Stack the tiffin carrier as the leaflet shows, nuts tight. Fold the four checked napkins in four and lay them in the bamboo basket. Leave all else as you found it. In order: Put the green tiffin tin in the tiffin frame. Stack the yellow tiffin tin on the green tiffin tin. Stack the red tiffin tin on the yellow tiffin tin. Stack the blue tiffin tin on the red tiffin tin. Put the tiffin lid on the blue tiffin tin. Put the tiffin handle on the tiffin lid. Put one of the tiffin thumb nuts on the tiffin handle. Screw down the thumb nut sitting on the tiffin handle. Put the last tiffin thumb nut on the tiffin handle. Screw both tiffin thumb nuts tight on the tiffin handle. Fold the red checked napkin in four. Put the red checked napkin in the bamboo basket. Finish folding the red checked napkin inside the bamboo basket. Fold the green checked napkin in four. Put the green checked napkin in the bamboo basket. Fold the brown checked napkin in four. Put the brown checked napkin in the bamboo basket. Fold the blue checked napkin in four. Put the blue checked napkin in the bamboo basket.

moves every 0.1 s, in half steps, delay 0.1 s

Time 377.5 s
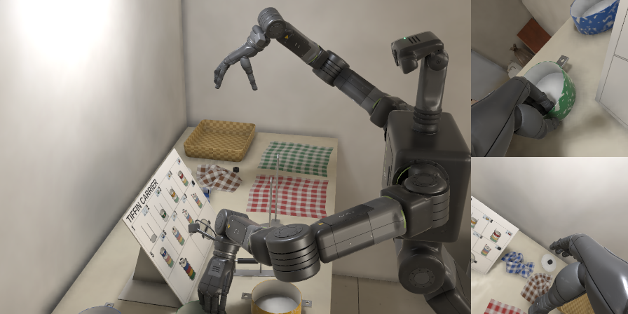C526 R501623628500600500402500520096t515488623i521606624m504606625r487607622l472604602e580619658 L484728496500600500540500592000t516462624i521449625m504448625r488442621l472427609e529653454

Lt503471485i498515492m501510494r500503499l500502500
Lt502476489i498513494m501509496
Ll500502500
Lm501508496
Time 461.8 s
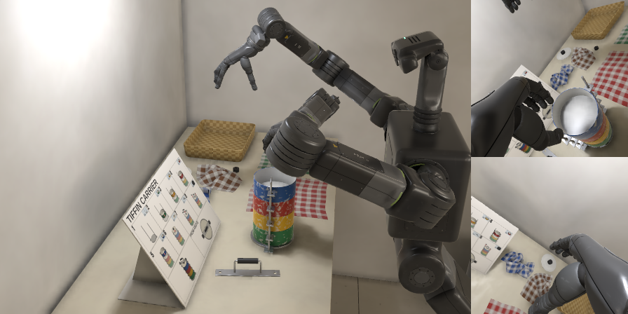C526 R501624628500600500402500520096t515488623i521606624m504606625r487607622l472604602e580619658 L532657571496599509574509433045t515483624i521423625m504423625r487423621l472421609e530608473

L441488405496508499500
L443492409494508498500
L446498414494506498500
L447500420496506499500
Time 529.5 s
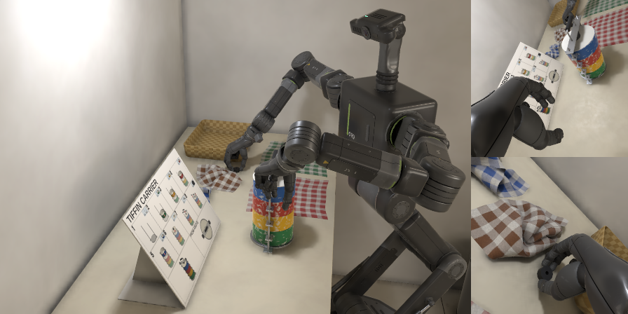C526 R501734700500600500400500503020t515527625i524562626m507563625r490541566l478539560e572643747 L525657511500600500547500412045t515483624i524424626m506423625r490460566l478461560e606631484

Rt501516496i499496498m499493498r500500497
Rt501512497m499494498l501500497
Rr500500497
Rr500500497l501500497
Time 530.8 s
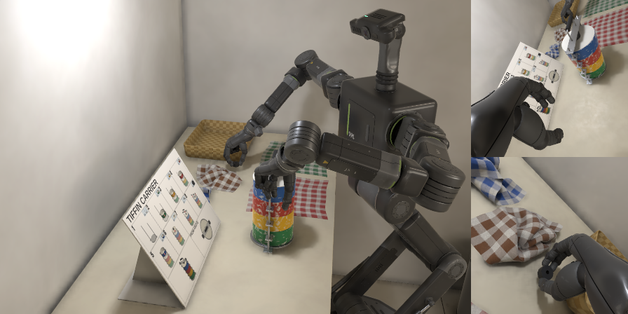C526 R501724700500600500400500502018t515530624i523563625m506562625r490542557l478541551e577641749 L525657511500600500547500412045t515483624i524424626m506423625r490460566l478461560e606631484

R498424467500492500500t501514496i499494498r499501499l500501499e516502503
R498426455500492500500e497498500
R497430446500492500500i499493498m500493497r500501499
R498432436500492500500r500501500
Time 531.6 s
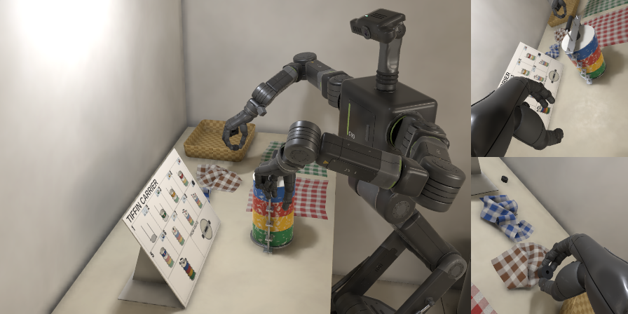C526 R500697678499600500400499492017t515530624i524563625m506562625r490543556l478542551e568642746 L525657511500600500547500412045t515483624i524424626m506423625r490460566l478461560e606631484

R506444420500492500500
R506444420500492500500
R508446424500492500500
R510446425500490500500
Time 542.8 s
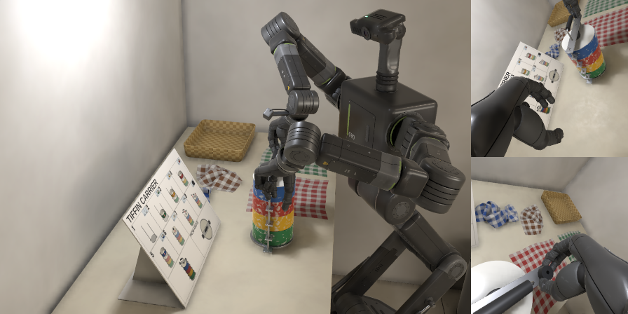C526 R534669607500600501460499592017t514530624i523562625m506562625r490543556l478542551e536587651 L525657511500600500547500412045t515483624i524424626m506423625r490460566l478461560e606631484

hold
R503496503
hold
hold
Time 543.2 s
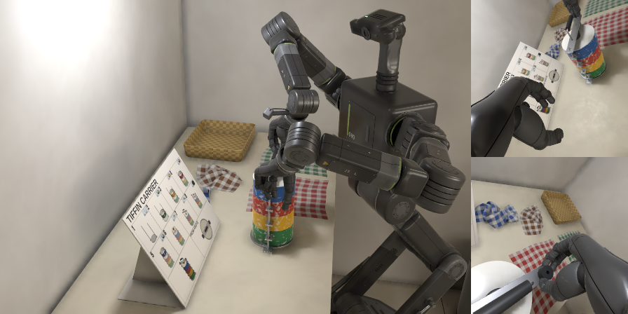C526 R534669607500600501460499592017t514530624i523562625m506562625r490543556l478542551e536586651 L525657511500600500547500412045t515483624i524424626m506423625r490460566l478461560e606631484

hold
R500494503
R500488503
R500482503
R503478503
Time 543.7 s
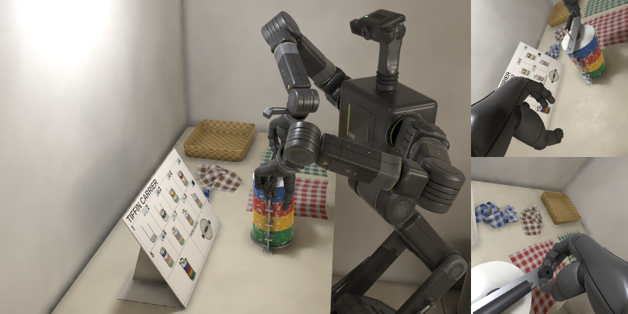C526 R534668607500600501460499592017t514530624i523562625m506562625r490543556l478542551e537586652 L525657511500600500547500412045t515483624i524424626m506423625r490460566l478461560e606631484

R503476503e517482504
R500478503e524478502
R500482503e524478499
R500486503e520482498
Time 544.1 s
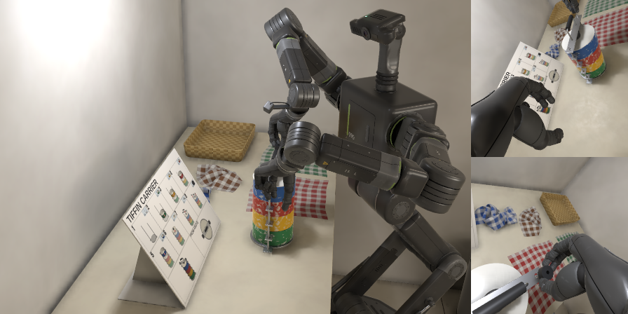C526 R534664607500600501460499592017t514530624i523562625m506562625r490543556l478542551e540582652 L525657511500600500547500412045t515483624i524424626m506423625r490460566l478461560e606631484

hold
hold
R503498503
hold
hold
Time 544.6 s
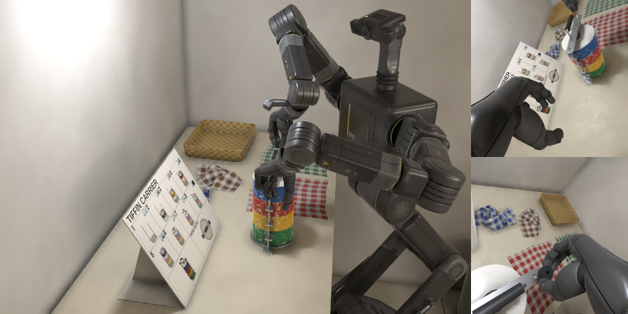C526 R534663607500600501460499592017t514530624i523562625m506562625r490543556l478542551e542581652 L525657511500600500547500412045t515483624i524424626m506423625r490460566l478461560e606631484

R500498503
hold
R499498502
hold
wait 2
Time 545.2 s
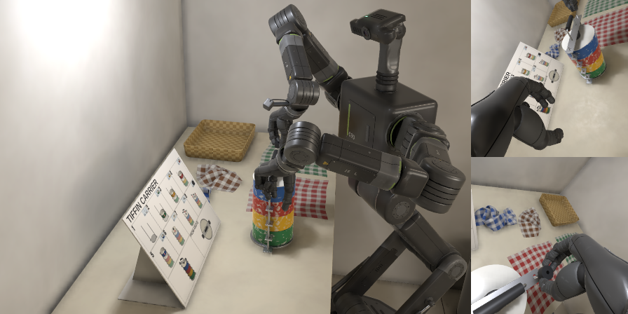C526 R533663607500600501460499592017t514530624i523562625m506562625r490543556l478542551e542581652 L525657511500600500547500412045t515483624i524424626m506423625r490460566l478461560e606631484

R503500503499492502500t502520494i499489497m500490496
R502500504499484502500t502522493m500489496
R502500504500472500500i498489496m500489495
R500500503500464500500i498489496
R500500503500460500500
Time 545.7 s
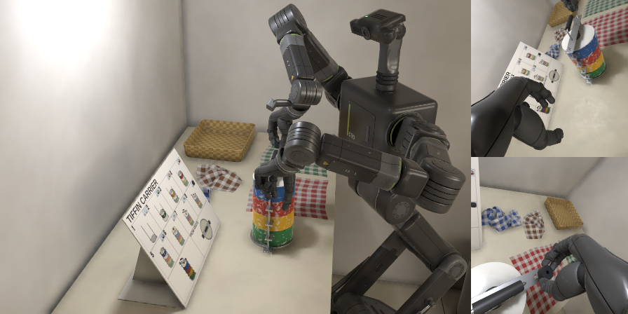C526 R534663607500600501448499586017t514530624i524562625m507562625r490543556l478542551e541581654 L525657511500600500547500412045t515483624i524424626m506423625r490460566l478461560e606631484

R500502503500460500500
R503502503500460500500t503522492
R503502503500460500500
R502500501498460499500
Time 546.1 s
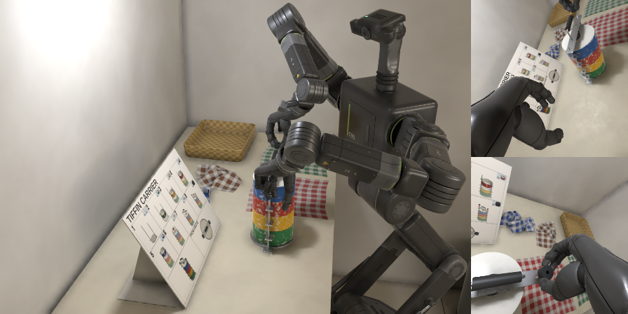C526 R534664607500600501427499569017t515530624i524562625m507562625r490543556l478542551e540581658 L525657511500600500547500412045t515483624i524424626m506423625r490460566l478461560e606631484

R500500503500460500500
R500502503500460500500
R502502504499460502500
R502502504499460502500e496502530
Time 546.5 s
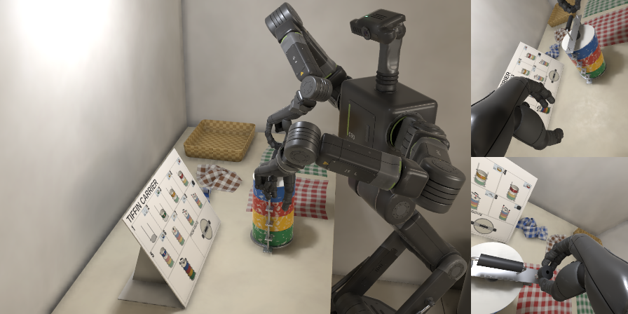C526 R534664607500600501411499546016t515530624i524562625m507562625r490543556l478542551e539582663 L525657511500600500547500412045t515483624i524424626m506423625r490460566l478461560e606631484

R502502504500460500500
R500502503500460500500
R500502503498460499500
R500500503498460499500
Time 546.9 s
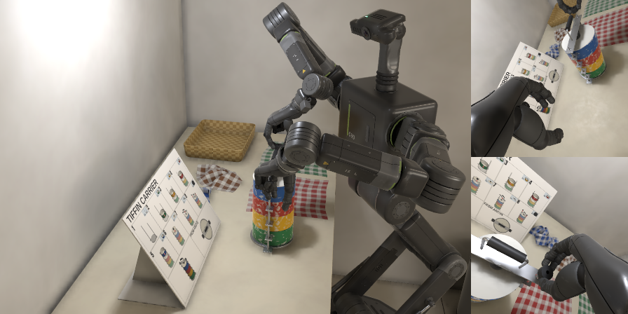C526 R534665607499600500402499521016t515530624i524562625m507562625r490543556l478542551e537583670 L525657511500600500547500412045t515483624i524424626m506423625r490460566l478461560e606631484

R502500504500460500500
R502502504500460500500
R500504503500460500500e493514541
R500502503500460500500
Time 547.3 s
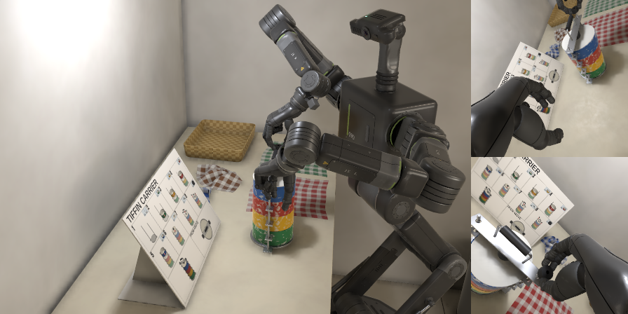C526 R534665607500600500400500494016t515530624i524562625m507562625r490543556l478542551e535586678 L525657511500600500547500412045t515483624i524423626m506423625r490460566l478461560e606631484

R500502503499460502500
R500502503497460500500
R500502503500460500500
R500502503500460500500
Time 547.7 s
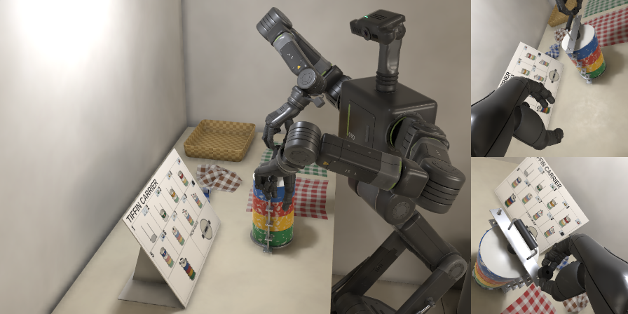C526 R533666607499600500406499466016t515530624i524562625m507562625r490543556l478542551e533591687 L525657511500600500547500412045t515483624i524424626m506423625r490460566l478461560e606631484

R500502503500460500500
R500504503498460499500t504522493i497488496e495528545
R500502503498462499500
R500502503499468502500
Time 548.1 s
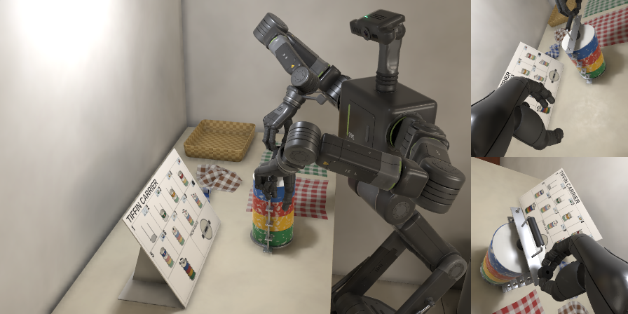C526 R533667607500600500418500442017t515530624i523562625m507562625r490543556l478542551e531596695 L525657511500600500547500412045t515483624i524424626m506423625r490460566l478461560e606631484

R502500504499476502500
hold
R502498501
hold
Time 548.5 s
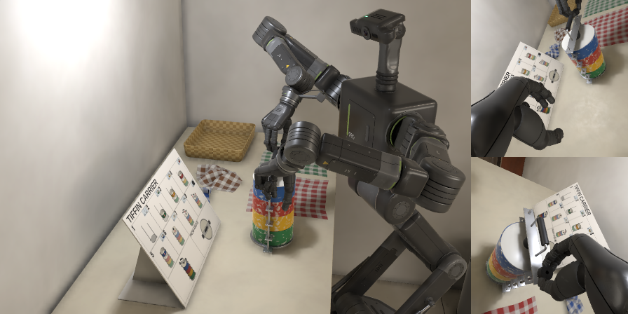C526 R533667607499600499427499432017t517530624i523562625m507561625r490543556l478542551e531599698 L525657511500600500547500412045t515483624i524424626m506423625r490460566l478461560e606631484

R502498501500500500500t501523492i499488496m499490496
R500498503
hold
hold
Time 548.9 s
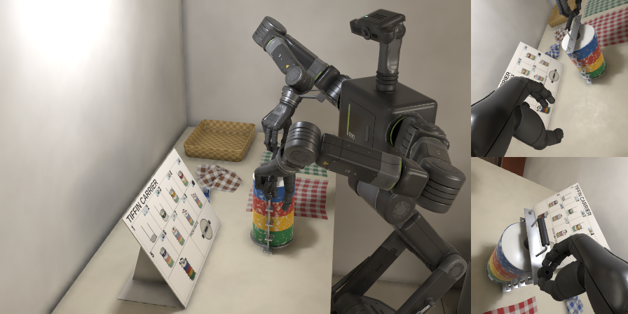C526 R533667607499600500427499432017t516530624i524562625m506561625r490543556l478542551e531599698 L525657511500600500547500412045t515483624i524424626m506423625r490460566l478461560e606631484

R500500503
R502502501
R502504501
R503504503
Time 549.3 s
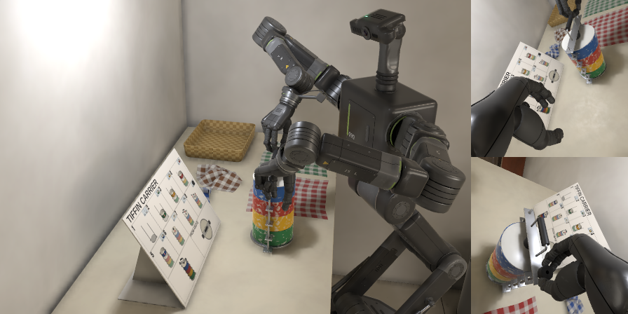C526 R533668607499600500427499432016t516530624i524562625m506561625r490543556l478542551e531599698 L525657511500600500547500412045t515483624i524424626m506423625r490460566l478461560e606631484

R502504504
R500504503
R500504503
hold
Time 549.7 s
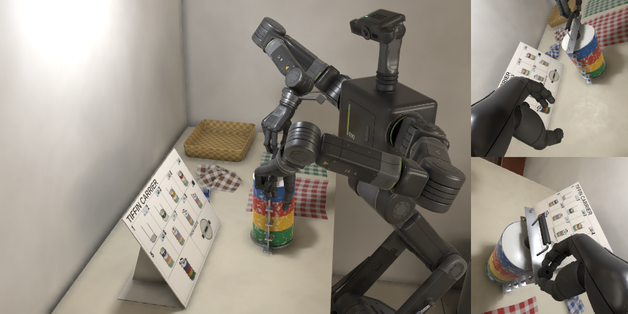C526 R533669607499600500427499432016t516530624i524562625m506561625r490543556l478542551e530600698 L525657511500600500547500412045t515483624i524424626m506423625r490460566l478461560e606631484

R502502501
hold
hold
hold
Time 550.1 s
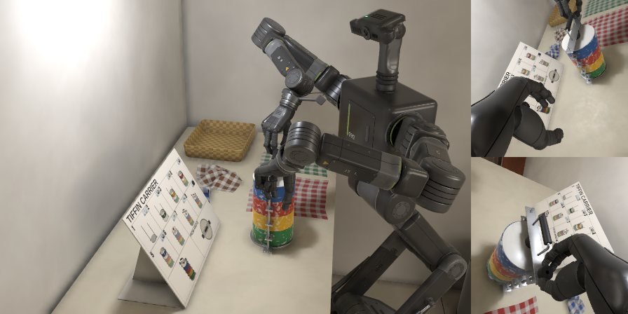C526 R533670607499600500427499432016t516530624i524562625m506561625r490543556l478542551e530600697 L525657511500600500547500412045t515483624i524424626m506423625r490460566l478461560e606631484

R502500504
Rt501522492
hold
R500500503
R500502503
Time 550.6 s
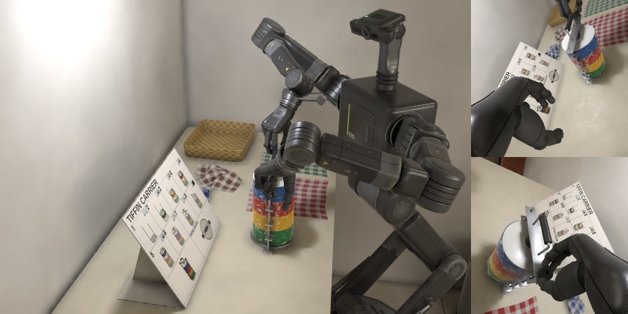C526 R533670607499600500427499432016t515530624i524562625m506562625r490543556l478542551e530600698 L525657511500600500547500412045t515483624i524424626m506423625r490460566l478461560e606631484

hold
hold
R502500501
hold
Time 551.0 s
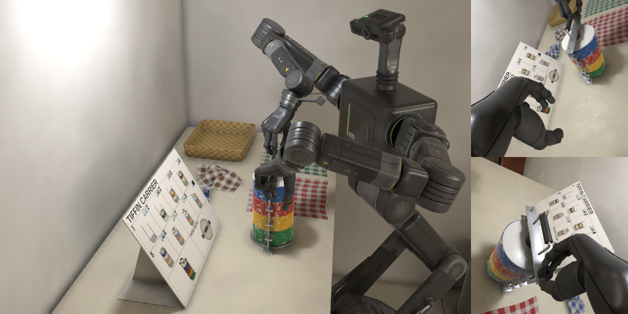C526 R533670607499600500427499432016t515530624i524562625m506562625r490543556l478542551e530600697 L525657511500600500547500412045t515483624i524424626m506423625r490460566l478461560e606631484

hold
hold
R500498503500508500500
R500498503500518500500
R500498503500528500500
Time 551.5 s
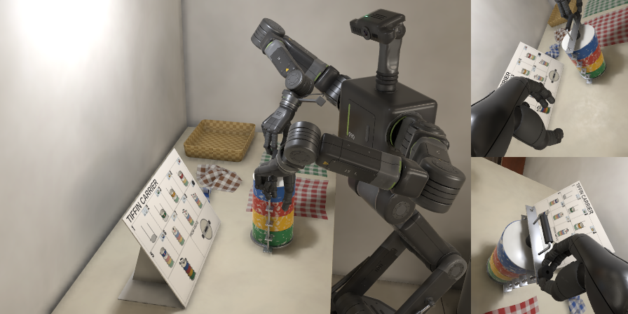C526 R533670607500600500425499434016t515530624i524562625m506562625r490543556l478542551e529599696 L525657511500600500547500412045t515483624i524424626m506423625r490460566l478461560e606631484

R502498501500534500500
R502498501500538500500e505470455
R502498501500540500500
R502498504500540500500
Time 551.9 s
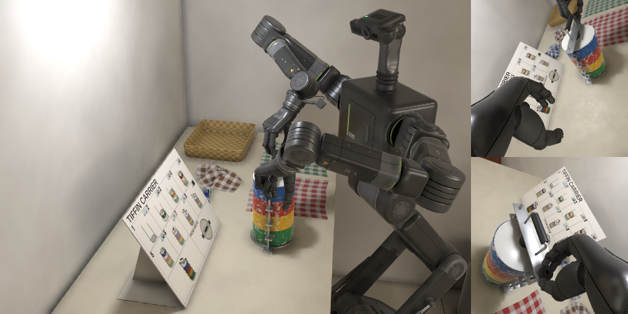C526 R533670607500600500412500453016t515530624i524562625m506562625r490543556l478542551e530594688 L525657511500600500547500412045t515483624i524424626m506423625r490460566l478461560e606631484

R502498504500540500500
R500498503500538500500
R500498503500538500500
R502498501500540500500
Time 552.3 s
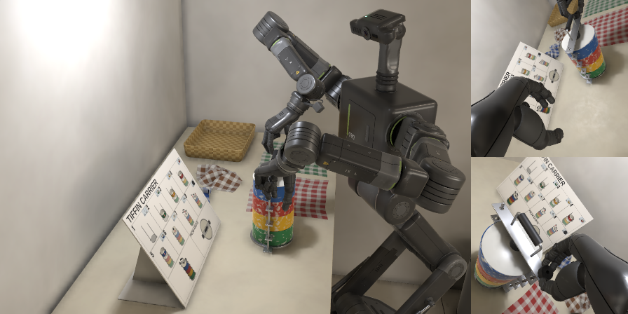C526 R533670607500600500402500478016t515530624i524562625m506562625r490543556l478542551e531591679 L525657511500600500547500412045t515483624i524424626m506423625r490460566l478461560e606631484

R502498501502540501500e512478450
R502500501502538501500
R500500503500538500500
R500498503500538500500
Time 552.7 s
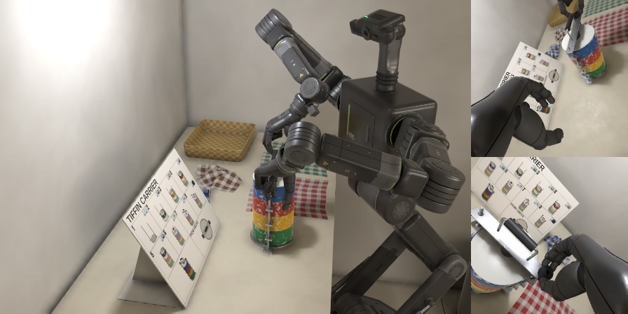C526 R533670607499600500400499505016t515530624i524562625m506562625r490543556l478542551e533587670 L525657511500600500547500412045t515483624i524424626m506423625r490460566l478461560e606631484

R500498503500538500500
R500498503500540500500
R500498503500540500500
R500498503500540500500
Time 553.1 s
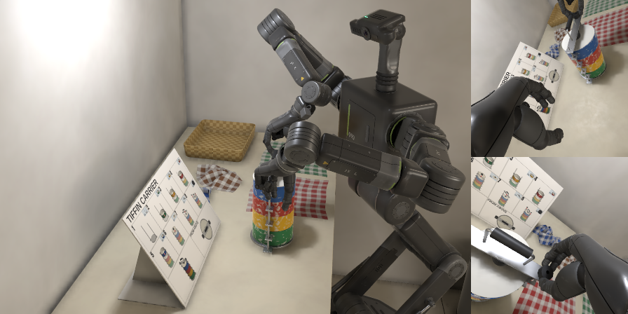C526 R533670607499600500405499531016t515530624i524562625m506562625r490543556l478542551e534586663 L525657511500600500547500412045t515483624i524424626m506423625r490460566l478461560e606631484

R502500501500538500500
R502500501500538500500
R500500503500538500500e508494471
R500498503500540500500
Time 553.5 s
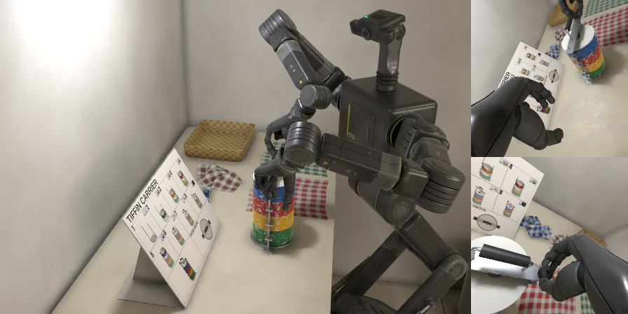C526 R533671607500600500417499555016t515530624i524562625m506562625r490543556l478542551e535586658 L525657511500600500547500412045t515483624i524424626m506423625r490460566l478461560e606631484

R500498503500540500500
R500498503500540500500
R500498503500538500500
R502498501500538500500
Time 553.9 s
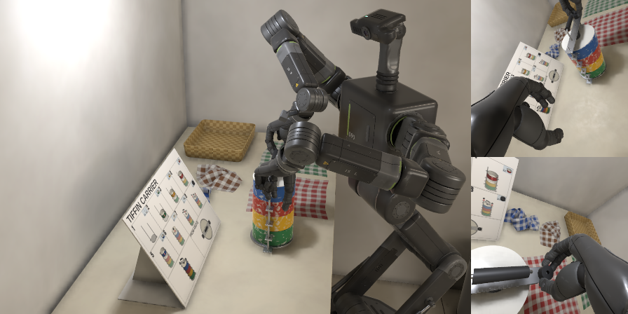C526 R533670607500600501434499575016t514530624i524562625m506562625r490543556l478542551e536586653 L525657511500600500547500412045t515483624i524424626m506423625r490460566l478461560e606631484

R500498503500538500500
R500498503500538500500
R500498503500538500500i497488495m500490496
R500498503500532500500e510496485
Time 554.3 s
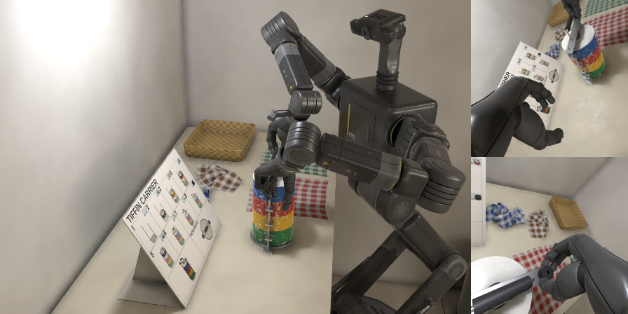C526 R533670607500600501456499590016t514530624i524562625m506562625r490543556l478542551e536587651 L525657511500600500547500412045t515483624i524423626m506423625r490460566l478461560e606631484

R500498503500522500500e519488487
R502498501499512502500
hold
hold
